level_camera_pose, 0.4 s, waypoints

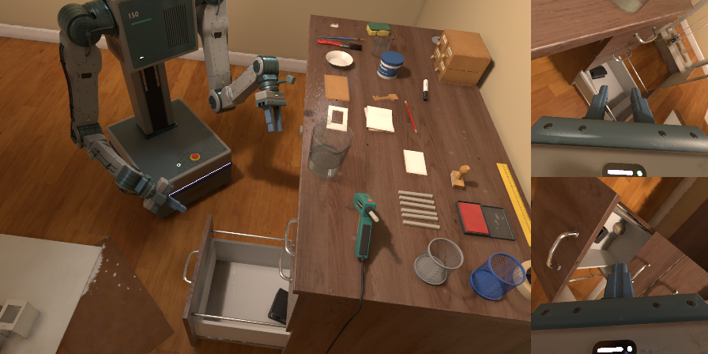R -221 1078 726, 78 61 -13, 55 -58 60, 0. L 89 842 907, 19 64 -74, -65 -48 -59, 33. Camera 1583, 5 77 63, 100 -7 0
R445769432578561487555442560000 L522710477519564426435452441033

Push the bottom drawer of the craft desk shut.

R445796431578561487555442560000 L522737477
